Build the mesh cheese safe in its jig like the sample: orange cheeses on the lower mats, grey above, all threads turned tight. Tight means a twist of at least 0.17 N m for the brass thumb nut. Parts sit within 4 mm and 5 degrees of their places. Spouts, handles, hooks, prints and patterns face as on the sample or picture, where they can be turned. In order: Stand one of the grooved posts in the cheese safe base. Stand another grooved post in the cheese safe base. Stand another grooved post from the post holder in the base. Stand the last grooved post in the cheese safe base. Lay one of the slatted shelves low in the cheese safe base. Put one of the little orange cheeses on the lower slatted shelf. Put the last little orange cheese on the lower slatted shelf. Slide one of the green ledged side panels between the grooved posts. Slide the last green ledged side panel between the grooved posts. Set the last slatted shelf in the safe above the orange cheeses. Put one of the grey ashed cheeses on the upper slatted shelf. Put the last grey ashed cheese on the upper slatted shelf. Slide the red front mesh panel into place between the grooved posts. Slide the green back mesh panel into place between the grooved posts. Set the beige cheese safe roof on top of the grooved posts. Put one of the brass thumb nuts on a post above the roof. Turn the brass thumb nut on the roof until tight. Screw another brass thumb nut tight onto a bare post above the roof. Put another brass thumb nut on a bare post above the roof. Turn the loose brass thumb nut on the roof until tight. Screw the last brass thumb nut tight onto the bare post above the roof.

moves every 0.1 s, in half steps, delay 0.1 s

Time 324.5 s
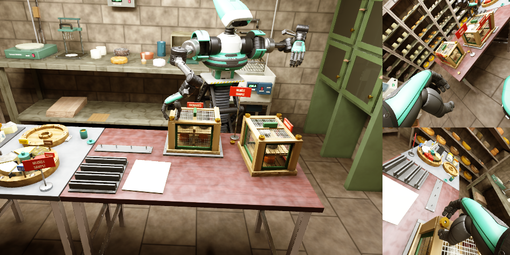C528 R481639540500600500402500520034t515522625i524571625m507571626r490541566l478539559e482581618 L660594652500600501535499594031t515476624i521430625m504430625r487429622l472427609e684582747

R496500503500416500500e414482549
R498498502500414500500
R500498502500412500500
R500500502500418500500
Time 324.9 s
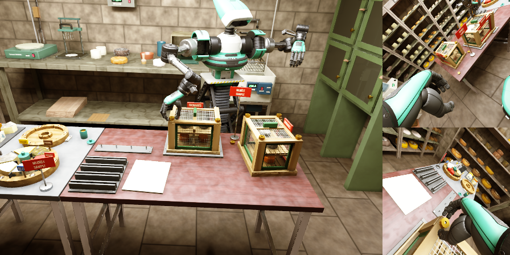C528 R480639540500600500407500463034t515522625i524571625m507571626r490541566l478539559e466579628 L660594652500600501535499594031t515476624i521430625m504430625r487429622l472427609e684582747

R500500500500448500500
hold
hold
R500498500500500498500
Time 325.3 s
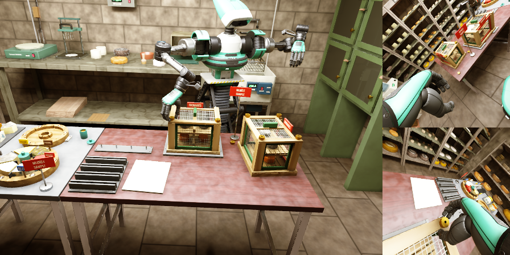C528 R481639540500600500423500436034t515522625i524571625m507571626r490541566l478539559e461579632 L660594652500600501535499594031t515476624i521430625m504430625r487429622l472427609e684582747

hold
hold
R500500500t500506500i500495500m500494500
Ri500490500
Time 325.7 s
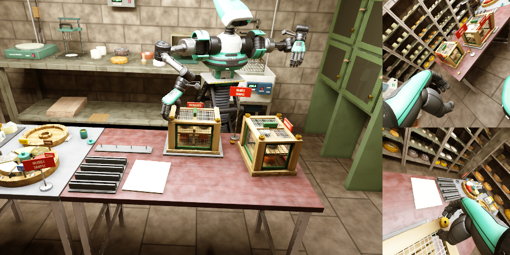C528 R480639540500600500423501436034t515522625i524571625m507571626r490541566l478539559e461579632 L660594652500600501535499594031t515476624i521430625m504430625r487429622l472427609e684582747

Rt500506500i500495500m500494500
Rt500505500i500495500m500494500
Rt500507498i499496499m499496499
Rt502522492i498488496m499490495r500500498l501500498
Rt504535484i497482493m499483491r500500497
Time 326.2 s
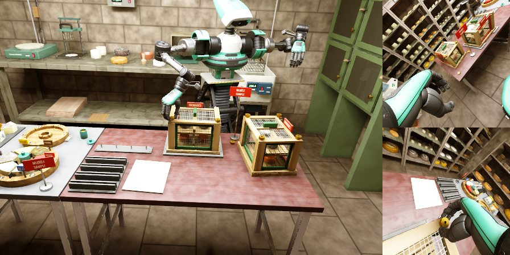C528 R481639540500600500423501436020t515529624i524564625m506564626r490541565l478539559e461579632 L660594652500600501535499594031t515476624i521430625m504430625r487429622l472427609e684582747

Rt504535484i497481493l501501497
Rt504537482i497480492m499482491r500500497
Rr500500497l501500498
Rt503535484i496481493m500482492l500500498
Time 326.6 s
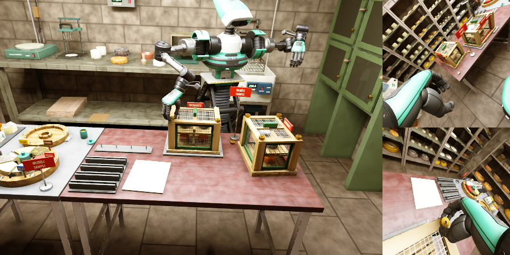C528 R481639540500600500423501436017t516531624i525562625m505563625r490541562l479540556e461579632 L660594652500600501535499594031t515476624i521430625m504430625r487429622l472427609e684582747

Rt502532486i496482494m501484493r500500497l500500498
R498498500500518500500t502529488i496484494m500485494l500500498
R500498500500550500500t501526490i496485495m499487495r500501497l500501498
R500498498500574500500t501523491i496488495m500489495l500501498
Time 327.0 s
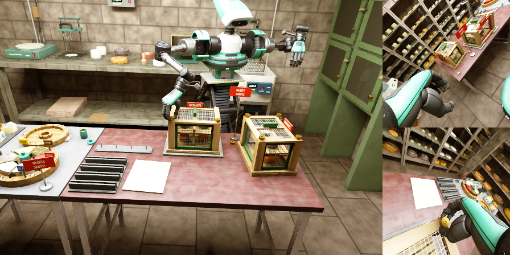C528 R481639540501600500418501443017t515531624i525562625m506564625r490541559l479540553e464579629 L660594652500600501535499594031t515476624i521430625m504430625r487429622l472427609e684582747

R500498500500584502500t503520493i497489496r500501498l500501498e570498448
R498498502500568502500t507518494i498491497m500490496r500501499
R499498504500536500500t511520494m499488495l500501499
Rt514523492i498491497m498486494r499501499
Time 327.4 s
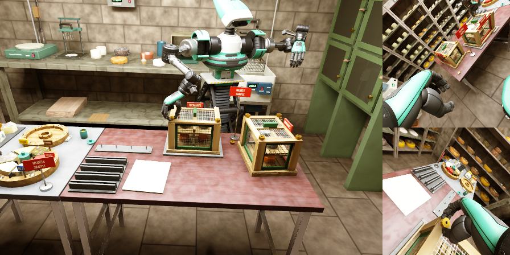C528 R481639539500600500401500490017t506531623i524560625m507566625r490542556l478542551e475579622 L660594652500600501535499594031t515476624i521430625m504430625r487429622l472427609e684582747

R499498506502502500500t515524492i498490497m498485494
Rt516525492
Rt517526491i497490496m499484494r500501500
Rt513519494i498492497m499488495
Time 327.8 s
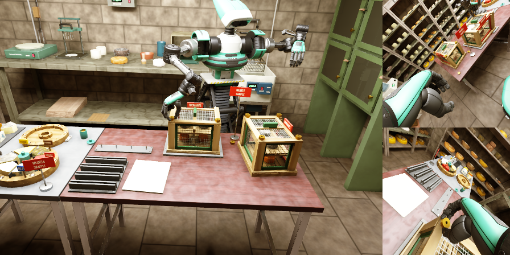C528 R481639539500600500400500490016t508531623i525560625m507565625r490543556l478542551e475579621 L660594652500600501535499594031t515476624i521430625m504430625r487429622l472427609e684582747

Rt504506499i499497499m500496499r500500499
Rt499499500i499500500m499500500r500499500
Rt499499500i500501500m500501500
Rt500498500i500502500m500502500
Rt501498500i500502500m500502500
